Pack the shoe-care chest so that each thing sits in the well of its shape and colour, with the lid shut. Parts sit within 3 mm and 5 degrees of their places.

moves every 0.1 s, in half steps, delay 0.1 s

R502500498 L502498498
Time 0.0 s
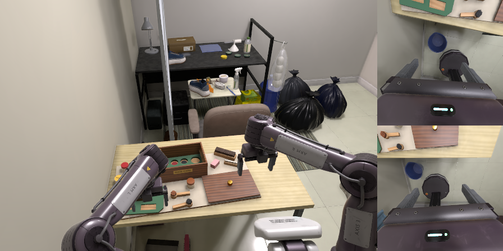C536 R556681419500600500598500517110e602618355 L457702398500600500598500517110e440632325

R502498498
R504496498 L502500498
R504492498e498494504 Le498496506
R502490498e498490506
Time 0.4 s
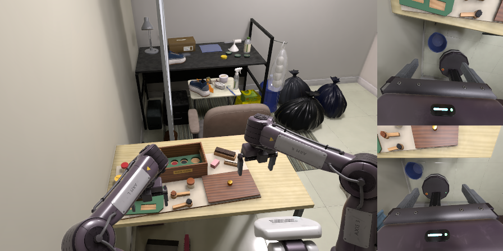C536 R556680419500600500598500518110e601618355 L456703398500600500598500517110e440632325

R502488498e498488506
R502484498e496488504 Le496492506
R502480498e496484504 Le494490506
R502478498e496480504 Le494488508
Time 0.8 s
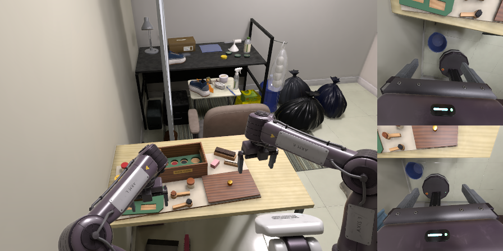C536 R556677419500600500598500517110e601615355 L456703398500600500598500517110e439630325

R504476498e496478504 Le494486508
R504474498e496476504 Le492484508
R502470498e496472504 L502500498e492484508
R502468498e496470504 Le493482510
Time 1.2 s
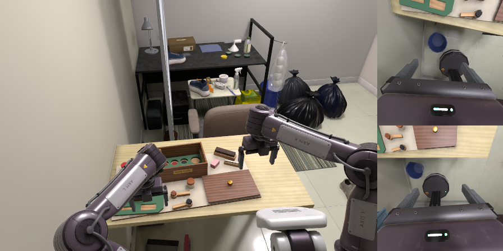C536 R556671419500600500598500517110e601609355 L456703398500600500598500517110e437627325

R502466496e496468504 Le493480510
R504464496e496466504 Le493478510
R504462498e496464504 Le493478510
R502462498e496462504 Le493476512
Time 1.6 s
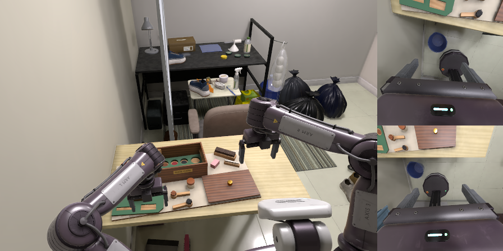C536 R556664419500600500598500517110e601602355 L456703398500600500598500517110e435623327

R502460498e496462504 Le493474514
R504458498e494460504 Le493474514
R504456498e494460502 Le493474514
R502456498e492460502 Le495474514
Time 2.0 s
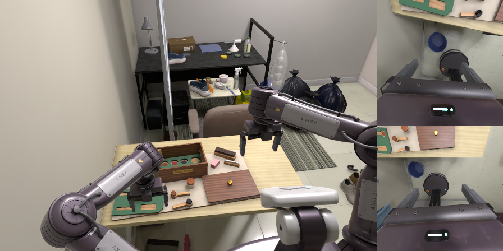C536 R556654419500600500598500517110e601593355 L456703398500600500598500517110e433617328

R502454498e492460502 Le495474514
R504454498e492460502 Le495474516
R504454498e492460502 Le497474516
R504454498e492460502 Le497474516
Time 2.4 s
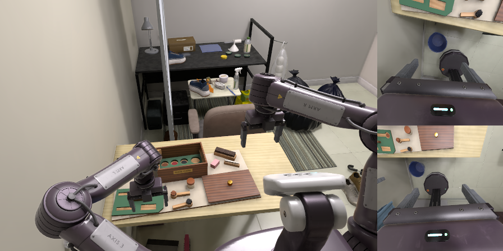C536 R556644419500600500598500517110e601583354 L456703398500600500598500517110e431611331

R504454498e492460502 Le497474516
R502458496e494460502 Le499476518
R502458496e494462502 Le499476518
R504458498e494462504 Le499476518
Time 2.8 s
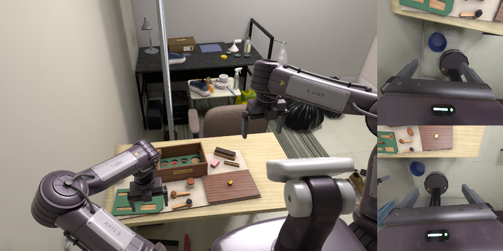C536 R556634419500600500598500517110e600574354 L456703398500600500598500517110e430605333

R504458498e494462504 Le501474518
R502462498e496462506 Le501476518
R502462498e496462506 Le501476520
R504462498e498462506 Le501476520
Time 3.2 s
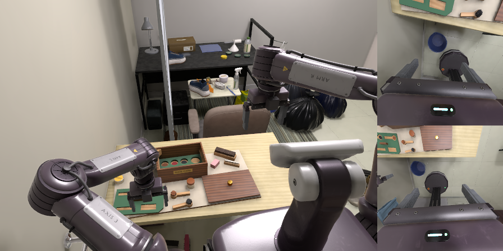C536 R556625419500600500598500517110e600565354 L456703398500600500598500518110e429600336

R504462496e498462508 Le503476520
R504464496e500464508 Le503476520
R504468498e500464508 Le503478520
R504470498e498468506 Le503482518
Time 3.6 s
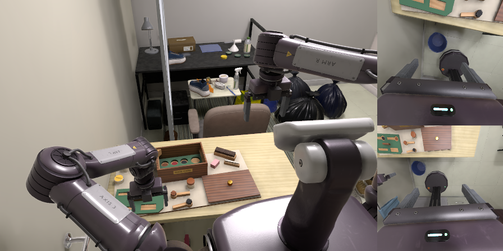C536 R556617419500600500598500518110e601556355 L456703398500600500598500518110e429594340

R504472498e494474506 Le503484516
R504474498e494478504 L502496498e505486514
R502476498e492480504 Le505488514
R502478496e492482504 Le503490512
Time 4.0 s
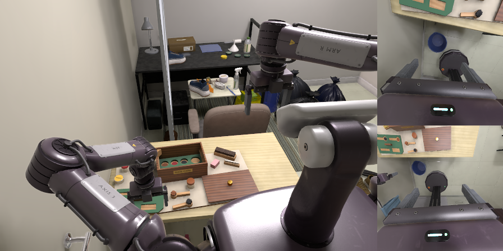C536 R556611419500600500598500518110e602549355 L456703398500600500598500518110e430590342

R504482496e494486504
R504486498e494488504
R504488498e492492504 L504496498
R504490496e492494504
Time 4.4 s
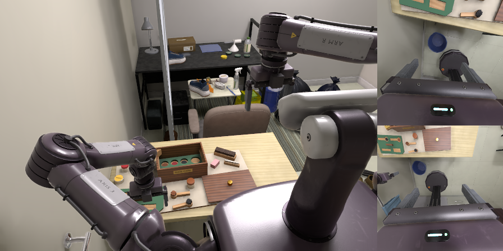C536 R556608419500600500598500517110e602545355 L456703398500600500598500517110e430588344

hold
hold
hold
R504498498
B502499499
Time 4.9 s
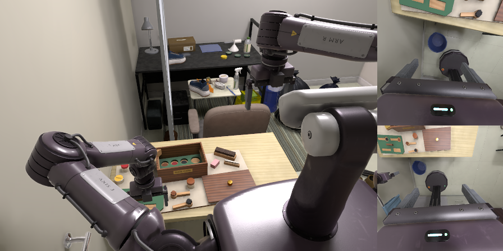C536 R556607419500600500598500518110e602544355 L457703398500600500598500517110e430587344

B508496498
B516492495
B523488493
B529485491
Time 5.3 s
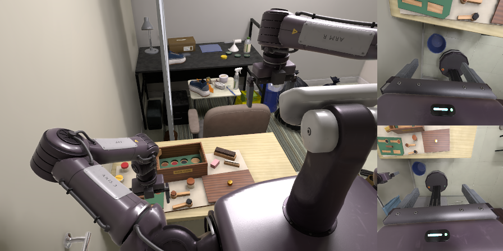C536 R558606423500600500599499517110e603544358 L459702403500600500599500516110e431587349

B534482490
B538479488
B542477487
B544477486
